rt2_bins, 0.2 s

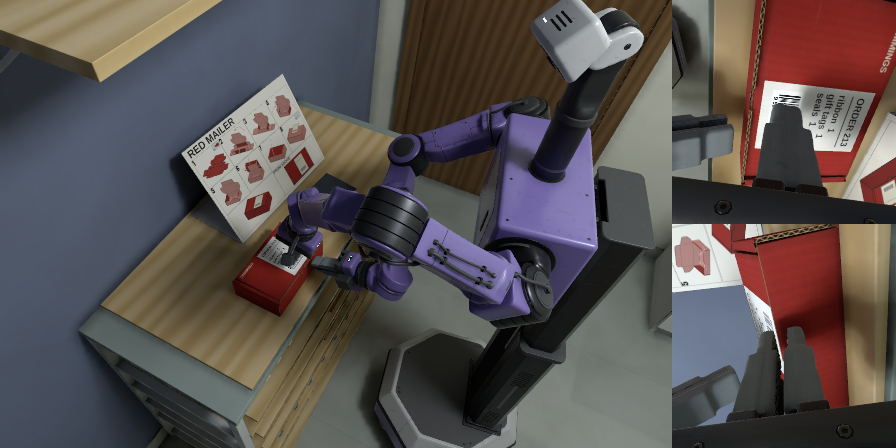R 477 92 941, 92 -18 -34, -33 7 -94, 8. L 531 124 991, 21 -4 -98, 96 -19 21, 0. Base. Camera 253 736 1927, 17 -61 -77, -96 -30 2

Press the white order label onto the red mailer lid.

0 119 99 148 128 128 127 123 132 165 138 128 127 128 146 128 128 128
